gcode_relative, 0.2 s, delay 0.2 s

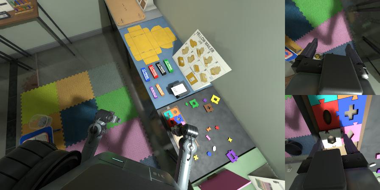R 265 -253 38, 0 1 -100, 64 -77 -1, 69. L 200 250 59, 0 0 -100, 0 -100 0, 94. Base. Camera 210 15 834, 30 9 -95, 29 -96 0

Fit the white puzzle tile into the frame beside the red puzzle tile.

T1 G91 G1 X-0.1 Y-0.2 Z-1.6 A0.0 B0.0 C0.0 S59.4
